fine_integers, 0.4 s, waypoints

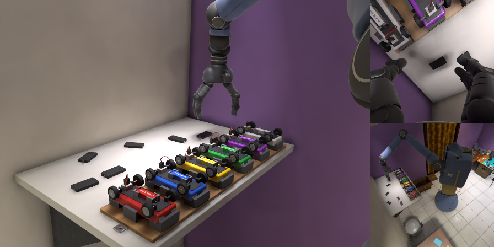R 200 -1032 912, -1 -1 -100, 97 25 -1, 121, tips 0 -74 177, 15 69 178, -15 69 178. Base. Camera 356 109 1231, -4 -95 -31, -100 3 3
20022,-103235,91212,-19267,-24790,187,12052,0,-7390,17663,1517,6905,17800,-1517,6919,17830,0,0,0

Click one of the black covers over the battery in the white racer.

22938,-106316,90212,-26404,-17066,131,9309,0,-6197,17660,1517,5026,17791,-1517,5031,17821,5,3,1
